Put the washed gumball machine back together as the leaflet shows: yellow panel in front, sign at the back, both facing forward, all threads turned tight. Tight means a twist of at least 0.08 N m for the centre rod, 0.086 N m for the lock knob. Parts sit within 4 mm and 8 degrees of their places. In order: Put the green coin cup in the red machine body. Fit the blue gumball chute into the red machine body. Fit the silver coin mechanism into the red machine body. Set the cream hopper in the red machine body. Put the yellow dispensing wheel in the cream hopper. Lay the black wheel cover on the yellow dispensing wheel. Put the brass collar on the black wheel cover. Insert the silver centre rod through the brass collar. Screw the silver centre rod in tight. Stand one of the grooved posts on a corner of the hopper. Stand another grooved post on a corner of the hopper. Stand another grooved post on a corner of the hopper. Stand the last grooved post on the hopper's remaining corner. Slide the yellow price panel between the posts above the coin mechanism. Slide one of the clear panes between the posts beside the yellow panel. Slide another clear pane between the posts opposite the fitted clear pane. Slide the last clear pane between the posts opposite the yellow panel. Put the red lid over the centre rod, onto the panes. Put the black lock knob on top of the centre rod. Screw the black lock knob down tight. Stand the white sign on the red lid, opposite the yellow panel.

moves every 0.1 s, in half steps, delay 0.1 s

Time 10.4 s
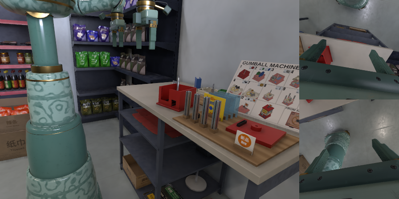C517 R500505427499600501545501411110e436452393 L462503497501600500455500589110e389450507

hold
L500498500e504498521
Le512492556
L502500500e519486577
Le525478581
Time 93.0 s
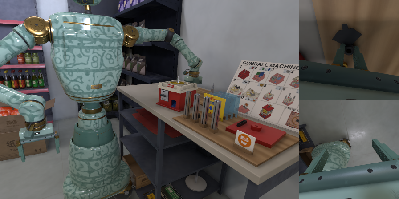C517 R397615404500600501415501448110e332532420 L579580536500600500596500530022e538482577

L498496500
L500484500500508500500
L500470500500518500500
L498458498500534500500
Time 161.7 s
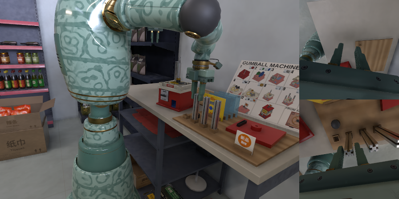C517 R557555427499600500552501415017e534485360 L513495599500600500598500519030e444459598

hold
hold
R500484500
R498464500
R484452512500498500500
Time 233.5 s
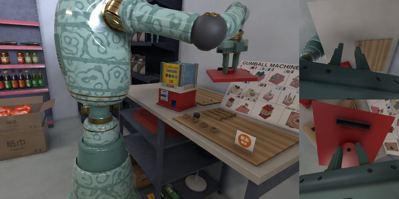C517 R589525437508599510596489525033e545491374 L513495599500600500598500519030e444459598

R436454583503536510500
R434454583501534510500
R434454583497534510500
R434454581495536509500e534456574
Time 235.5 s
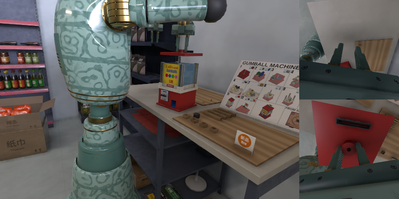C517 R546508489499600499591500459033e560469419 L513495599500600500598500519030e444459598

Re500502502
hold
hold
hold
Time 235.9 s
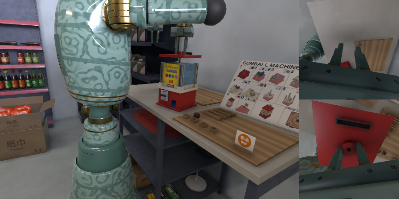C517 R546510489499600499591500459033e560471420 L513495599500600500598500519030e444459598

R500504500
R500508500
R500510500
R502510500
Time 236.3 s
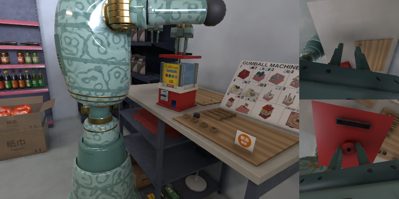C517 R546511489499600499591500459033e560471420 L513495599500600500598500519030e444459598

R500510498
R500510498
R498510500
R498508500
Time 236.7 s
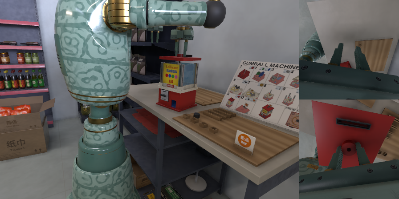C517 R546514489499600499591500459033e560473419 L513495599500600500598500519030e444459598

R498508500
R500510500
R500510498
R498510498
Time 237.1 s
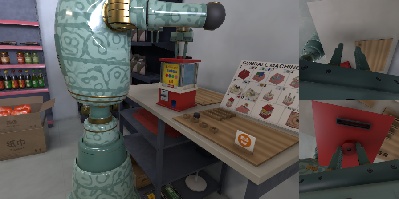C517 R546516489499600499591500459033e560475419 L513495599500600500598500519030e444459598

R498510500
R500510500
R500510500
R498510498
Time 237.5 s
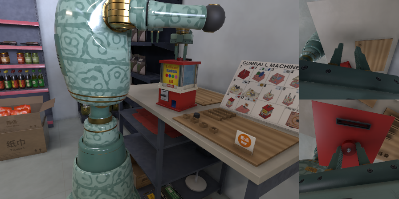C517 R546519489499600499591500459033e560477419 L513495599500600500598500519030e444459598

hold
hold
R500500500
hold
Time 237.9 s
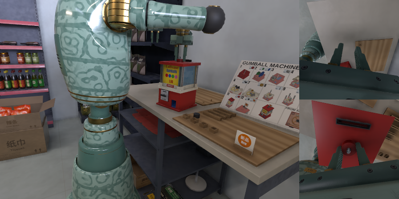C517 R546520489499600500591500459033e560478419 L513495599500600500598500519030e444459598

R500502500500500500517
hold
hold
hold
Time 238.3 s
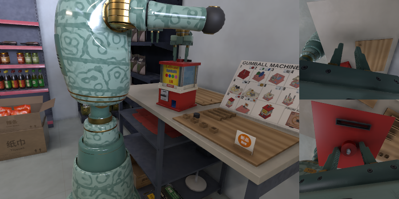C517 R546521489499600500591500459050e560478419 L513495599500600500598500519030e444459598

R498496500
R498480500
R500462498
R506450483502490500500
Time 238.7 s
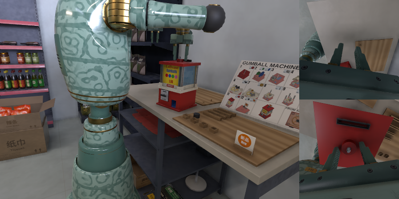C517 R546518489499600500591500459050e560477419 L513495599500600500598500519030e444459598

R513448461504478500500
R522472434506466501500e496508429
R528500413508458499500e489538406
R533520403506456499500e480548393
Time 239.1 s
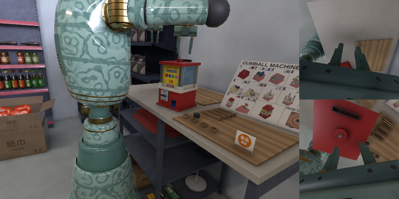C517 R550510480499600503597502477050e560473410 L513495599500600500598500519030e444459598

R534526399504456496500e471544398
R534528401500456496500e467540406
R534530401496456496500
R533544407494456495500
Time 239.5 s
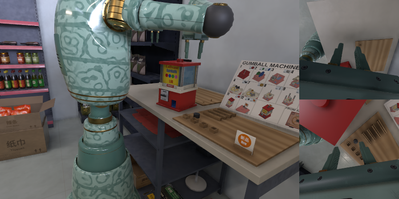C517 R557515459500600507600500510050e554483389 L513495599500600500598500519030e444459598

R528560417494456495500
R519578436494454497500
R513594457494454497500e463556470
R506604479496456498500
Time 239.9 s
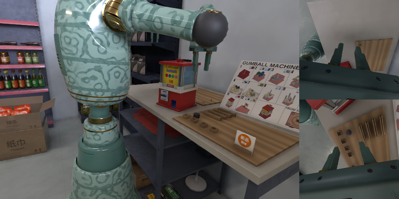C517 R563529443500600504591498542050e545490374 L513495598500600500598500519030e444459598

R501606492496456500500
R500608498496456500500
R500606500496456500500
R498596500496462500500e473560511
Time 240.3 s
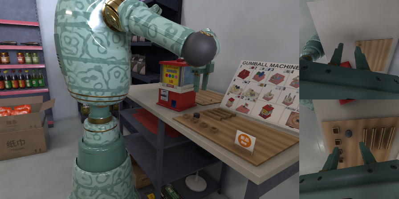C517 R563552441499600501573500569050e539503373 L513495599500600500598500519030e444459598

R498582500498466498500e473554511
R498562502500474498500
R498544502500482498500
R498524502
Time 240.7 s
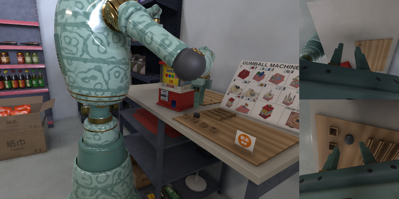C517 R563568441499600500555500583050e534514375 L513495599500600500598500519030e444459598

R498508500500498500500
hold
R500500500
R500502500500500500497
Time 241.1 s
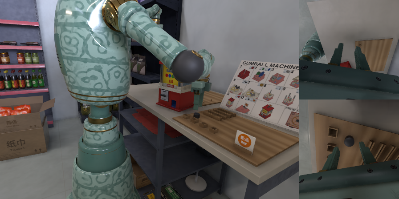C517 R563570441499600500554500584050e533516375 L513495599500600500598500519030e444459598

R500514500
R500528500
R500538500
R498540502
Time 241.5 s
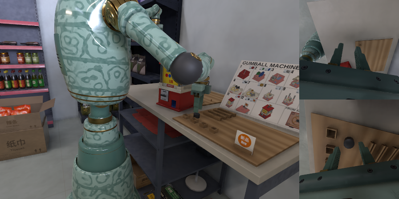C517 R563574441499600500554501584047e533517376 L513495599500600500598500519030e444459598

R498534500
R500522500
R500512500
hold
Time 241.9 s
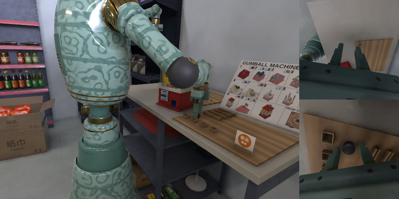C517 R563581441499600500554501584047e531520377 L513495599500600500598500519030e444459598

hold
hold
R500498498500500500460
R500498498502500500460
R500498500502500500460
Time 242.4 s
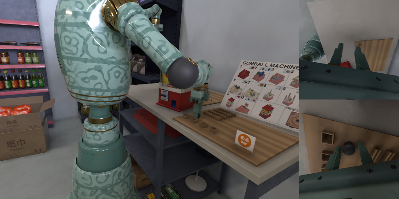C517 R563581441499600500554501584029e531521377 L513495599500600500598500519030e444459598

R498500500500500500490
R498490500500498498490
R500472500502494498490
R500450502504486498500
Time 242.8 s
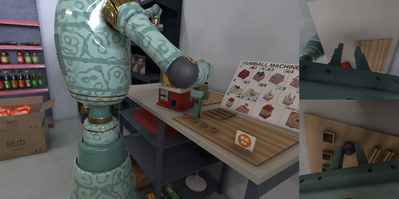C517 R563579441500600501553499585029e531520376 L513495599500600500598500519030e444459598

R500428502506478497500
R500410502509470495500e513462477
R502398502511464495500e513456477
R500392502511462495500e515450478
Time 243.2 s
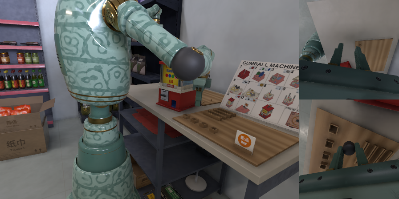C517 R563563442503600506536493593029e533513372 L513495599500600500598500519030e444459598

R500390502509462493500e516448482
R500390504507460495500
R497392510504460496500
R491396523502460498500
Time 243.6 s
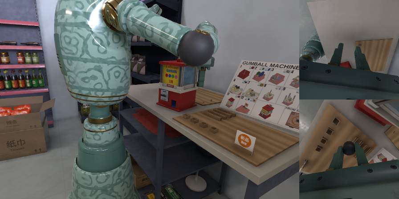C517 R563540443505599513508486599029e536503368 L513495599500600500598500519030e444459598

R485402543502460498500
R477418562500460500500
R471436579498460500500
R468450589496462500500
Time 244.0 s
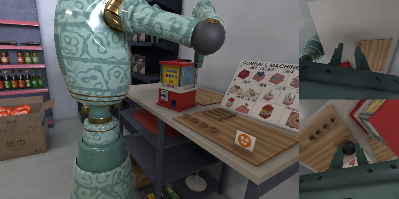C517 R560521453502599515479486597029e545495376 L513495599500600500598500519030e444459598

R465458593494462499500
R463462594490462499500e546448606
R463464594488462499500e538428605
R466468589488464497500e525430601
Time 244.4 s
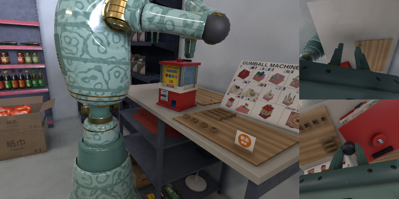C517 R552512472499600508452493588029e557487398 L513495599500600501598500519030e444459598

R471478579490468497500e513450594
R477490562494474499500e504468573
R485508541496480500500e501490546
R492512521500488500500
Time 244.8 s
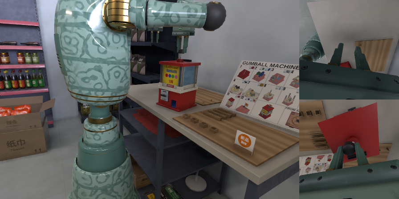C517 R547509488500600500434500575029e560475418 L513495599500600500598500519030e444459598

R495510507
hold
hold
hold
R498502500
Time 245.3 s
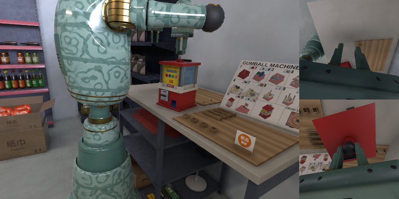C517 R546511489500600500431500573029e560476421 L513495599500600500598500519030e444459598

R500506500
R500510502
R500510502
R500510502
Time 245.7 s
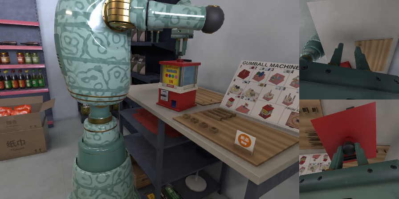C517 R546512490500600500431499573029e560477421 L513495599500600500598500519030e444459598

R500510500
R498510500
R498510498
R498510498
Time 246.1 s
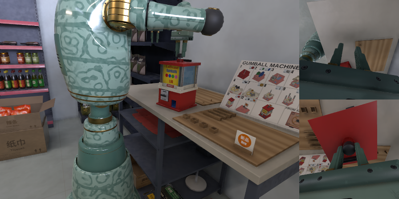C517 R546515490500600500432500573029e560479421 L513495599500600500598500519030e444459598

R498510500
R498498500
hold
hold
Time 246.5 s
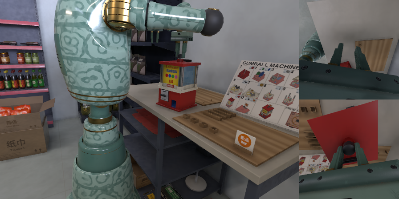C517 R546515490500600500432500573029e560480421 L513495599500600500598500519030e444459598

hold
hold
hold
R498498498500498502508
R498498498498506502500
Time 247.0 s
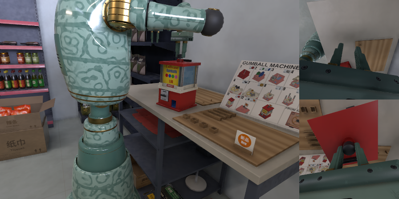C517 R546515490500600500431500573029e560480421 L513495599500600500598500519030e444459598

R498498498498546502500
R498498498500588500500
R498498498500608500500
R498498500500612500500e501464494
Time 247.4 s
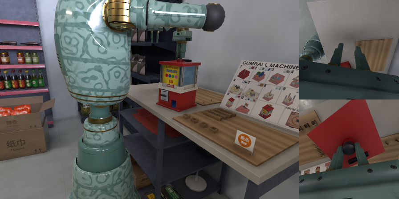C517 R546515490499600500467500595029e560476420 L513495599500600500598500519030e444459598

R496498500498612500500
R496498500498612500500
R496498500500612500500
R498498502500612500500
